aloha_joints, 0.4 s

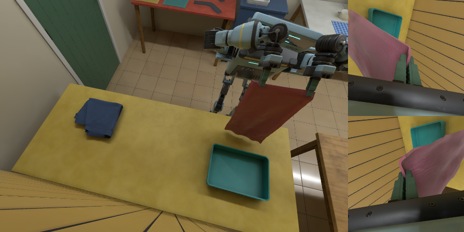R joints 156 23 -79 86 84 -98 -30, 545 -102 550, 71 2 -70, -70 -2 -71, 3. L joints 159 23 -84 86 87 -96 -26, 541 103 547, 71 2 -71, 71 2 71, 3. Torso joints 408. Base. Camera 1109 -379 1126, -46 -10 -88, -25 97 3
[2.776, 0.408, -1.460, 1.503, 1.519, -1.678, -0.457, 0.03, 2.717, 0.409, -1.372, 1.493, 1.469, -1.704, -0.521, 0.02, 0.408, 0.000, 0.000, 0.000]

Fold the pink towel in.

[2.822, 0.332, -1.435, 1.294, 1.526, -1.720, -0.588, 0.00, 2.773, 0.332, -1.351, 1.289, 1.475, -1.740, -0.644, 0.00, 0.408, 0.000, 0.000, 0.000]
